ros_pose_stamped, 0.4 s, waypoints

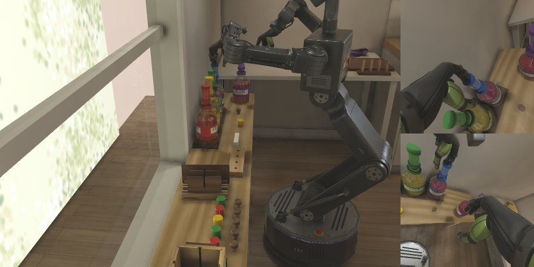R 346 -94 333, -2 1 -100, 98 -18 -2, 57, tips 15 11 125, 23 83 125, 6 83 126, -10 40 66, -22 40 59. L 550 36 300, 5 -3 -100, -94 34 -6, 55, tips 15 -12 124, 23 -81 125, 6 -81 124, -10 -40 66, -22 -39 59. Base. Camera -290 1777 825, 44 -79 -44, -88 -47 -4
right_pose: {position: {x: 0.3461, y: -0.0940, z: 0.3329}, orientation: {x: -0.767, y: -0.641, z: 0.002, w: 0.011}}
right_gripper: {position: 0.0565}
right_thumb: {thumb_x: 0.0146, thumb_y: 0.0112, thumb_z: 0.1247}
right_index: {index_x: 0.0232, index_y: 0.0829, index_z: 0.1253}
right_middle: {middle_x: 0.0061, middle_y: 0.0825, middle_z: 0.1256}
right_ring: {ring_x: -0.0096, ring_y: 0.0401, ring_z: 0.0661}
right_little: {little_x: -0.0218, little_y: 0.0396, little_z: 0.0591}
left_pose: {position: {x: 0.5503, y: 0.0363, z: 0.2998}, orientation: {x: -0.574, y: 0.818, z: -0.027, w: 0.014}}
left_gripper: {position: 0.0548}
left_thumb: {thumb_x: 0.0154, thumb_y: -0.0116, thumb_z: 0.1244}
left_index: {index_x: 0.0233, index_y: -0.0815, index_z: 0.1250}
left_middle: {middle_x: 0.0055, middle_y: -0.0813, middle_z: 0.1242}
left_ring: {ring_x: -0.0102, ring_y: -0.0399, ring_z: 0.0658}
left_little: {little_x: -0.0217, little_y: -0.0394, little_z: 0.0592}
base: {forward: 0.0000, left: 0.0000, turn_left: 0.000}

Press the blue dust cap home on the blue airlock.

right_pose: {position: {x: 0.3485, y: -0.0945, z: 0.3321}, orientation: {x: -0.767, y: -0.641, z: 0.003, w: 0.012}}
right_gripper: {position: 0.0564}
right_thumb: {thumb_x: 0.0147, thumb_y: 0.0111, thumb_z: 0.1247}
right_middle: {middle_x: 0.0061, middle_y: 0.0824, middle_z: 0.1256}
right_ring: {ring_x: -0.0096, ring_y: 0.0401, ring_z: 0.0662}
right_little: {little_x: -0.0217, little_y: 0.0396, little_z: 0.0592}
left_pose: {position: {x: 0.5476, y: 0.0377, z: 0.2770}, orientation: {x: -0.574, y: 0.819, z: 0.001, w: -0.002}}
left_gripper: {position: 0.0558}
left_thumb: {thumb_x: 0.0153, thumb_y: -0.0108, thumb_z: 0.1245}
left_index: {index_x: 0.0238, index_y: -0.0828, index_z: 0.1258}
left_middle: {middle_x: 0.0075, middle_y: -0.0832, middle_z: 0.1258}
left_ring: {ring_x: -0.0102, ring_y: -0.0400, ring_z: 0.0653}
left_little: {little_x: -0.0215, little_y: -0.0397, little_z: 0.0592}
base: {forward: -0.0001, left: -0.0001, turn_left: 0.000}
